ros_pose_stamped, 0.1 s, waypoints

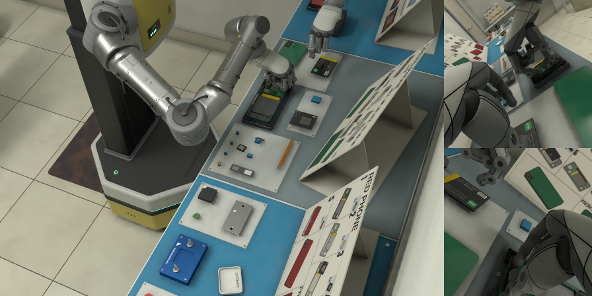R 576 -40 24, 2 6 -100, 100 -3 2, 0, tips 17 38 123, 19 61 122, 7 47 80, -11 44 71. L 642 97 62, 0 -21 -98, 0 98 -21, 28, tips 15 -20 122, 17 -82 124, 7 -47 81, -11 -43 72. Camera 1024 -1226 1292, -31 55 -78, 91 42 -7
right_pose: {position: {x: 0.5761, y: -0.0402, z: 0.0237}, orientation: {x: -0.718, y: -0.695, z: -0.027, w: 0.012}}
right_gripper: {position: 0.0002}
right_thumb: {thumb_x: 0.0175, thumb_y: 0.0377, thumb_z: 0.1228}
right_index: {index_x: 0.0194, index_y: 0.0610, index_z: 0.1217}
right_middle: {middle_x: 0.0071, middle_y: 0.0472, middle_z: 0.0799}
right_ring: {ring_x: -0.0110, ring_y: 0.0436, ring_z: 0.0714}
left_pose: {position: {x: 0.6415, y: 0.0971, z: 0.0623}, orientation: {x: -0.001, y: 0.994, z: -0.105, w: 0.002}}
left_gripper: {position: 0.0282}
left_thumb: {thumb_x: 0.0147, thumb_y: -0.0199, thumb_z: 0.1219}
left_index: {index_x: 0.0166, index_y: -0.0818, index_z: 0.1236}
left_middle: {middle_x: 0.0071, middle_y: -0.0467, middle_z: 0.0806}
left_ring: {ring_x: -0.0105, ring_y: -0.0434, ring_z: 0.0717}

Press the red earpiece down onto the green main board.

right_pose: {position: {x: 0.5750, y: -0.0409, z: 0.0205}, orientation: {x: -0.719, y: -0.694, z: -0.027, w: 0.010}}
right_gripper: {position: 0.0027}
right_thumb: {thumb_x: 0.0172, thumb_y: 0.0375, thumb_z: 0.1228}
right_index: {index_x: 0.0174, index_y: 0.0675, index_z: 0.1267}
right_middle: {middle_x: 0.0070, middle_y: 0.0473, middle_z: 0.0801}
right_ring: {ring_x: -0.0110, ring_y: 0.0436, ring_z: 0.0708}
left_pose: {position: {x: 0.6421, y: 0.0970, z: 0.0623}, orientation: {x: -0.003, y: 0.994, z: -0.106, w: 0.003}}
left_gripper: {position: 0.0281}
left_thumb: {thumb_x: 0.0152, thumb_y: -0.0197, thumb_z: 0.1220}
left_index: {index_x: 0.0166, index_y: -0.0820, index_z: 0.1236}
left_middle: {middle_x: 0.0071, middle_y: -0.0467, middle_z: 0.0807}
left_ring: {ring_x: -0.0105, ring_y: -0.0435, ring_z: 0.0713}
